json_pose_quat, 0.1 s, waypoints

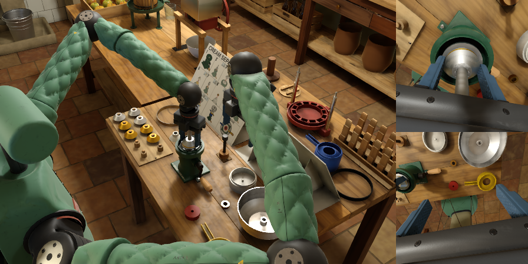R 634 -184 393, 0 0 -100, 0 -100 0, 110. L 633 89 154, 0 0 -100, 40 -92 0, 56. Base. Camera 68 -828 1112, 42 64 -65, 84 -55 0
{"right": {"position": [0.634, -0.184, 0.393], "rotation": [0.000, 1.000, 0.000, -0.001], "gripper": 0.110}, "left": {"position": [0.633, 0.089, 0.154], "rotation": [0.000, -0.979, -0.204, 0.000], "gripper": 0.056}, "base": [0.000, 0.000, 0.000]}

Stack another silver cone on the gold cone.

{"left": {"rotation": [-0.001, -0.979, -0.205, -0.001], "gripper": 0.066}}
